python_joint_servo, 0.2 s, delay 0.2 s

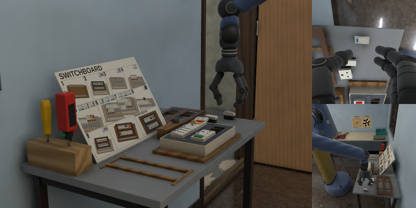R joints 84 67 -115 95 -61 -4 -58, 650 -585 82, -1 1 -100, -100 9 1, 53, tips 0 -38 176, 15 37 178, -15 37 178. Torso joints 814. Camera 136 995 467, 46 -86 -23, -88 -47 -2
arm.servo_j([1.469, 1.171, -2.001, 1.660, -1.061, -0.078, -1.007])
arm.gripper.move(0.053)
arm.move_thumb(0.000, -0.038, 0.176)
arm.move_index(0.015, 0.037, 0.178)
arm.move_middle(-0.015, 0.037, 0.178)
torso.move(0.814)

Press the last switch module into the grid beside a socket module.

arm.servo_j([1.463, 1.185, -1.995, 1.618, -1.047, -0.064, -1.058])
arm.move_thumb(0.000, -0.038, 0.177)
arm.move_index(0.015, 0.036, 0.178)
